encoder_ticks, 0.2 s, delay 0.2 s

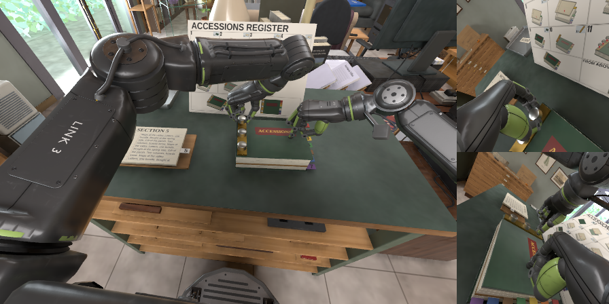R joints 66 51 -57 94 115 -61 -46, 497 -130 69, 7 35 -93, 19 92 36, 0, tips 21 44 80, 17 49 125, 6 44 75, -10 40 66, -20 34 61. L joints 105 -3 -103 64 83 -110 130, 538 18 85, 0 0 -100, -34 -94 0, 16, tips 15 -32 124, 24 -63 125, 6 -63 125, -10 -43 56, -22 -42 51. Torso joints 324. Base. Head 7 49. Camera 98 8 430, 65 8 -75, 12 -99 0
2803,2624,1395,3122,3356,1355,1520,0,21,44,80,17,49,125,6,44,75,-10,40,66,-20,34,61,3245,2010,877,2774,2988,792,3532,16,15,-32,124,24,-63,125,6,-63,125,-10,-43,56,-22,-42,51,324,0,0,2048,2126,2603

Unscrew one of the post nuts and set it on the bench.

2796,2621,1386,3119,3347,1356,1517,0,21,44,80,17,48,125,6,43,74,-10,40,66,-20,34,61,3296,2078,848,2882,2987,875,3436,1,16,-48,118,22,-55,123,6,-55,121,-11,-43,55,-22,-41,51,324,0,0,2048,2126,2603
